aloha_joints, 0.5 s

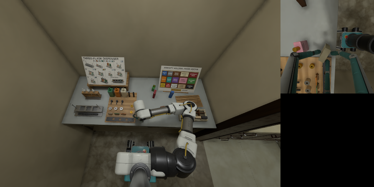R joints 70 27 -89 135 71 -97 -45, 357 14 96, 0 0 -100, -87 49 0, 36, tips 0 -33 199, 18 10 200, -17 10 200. Torso joints 411. Base. Camera 54 -3 1100, 50 2 -87, 3 -100 0
[1.221, 0.474, -1.546, 2.349, 1.238, -1.701, -0.778, 0.21, 0.000, -0.033, 0.199, 0.018, 0.010, 0.200, -0.017, 0.010, 0.200, 0.411, 0.000, 0.000, 0.000]

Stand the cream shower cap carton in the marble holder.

[1.215, 0.475, -1.554, 2.344, 1.226, -1.694, -0.791, 0.18, 0.000, -0.029, 0.199, 0.015, 0.008, 0.200, -0.014, 0.008, 0.200, 0.411, 0.000, 0.000, 0.000]
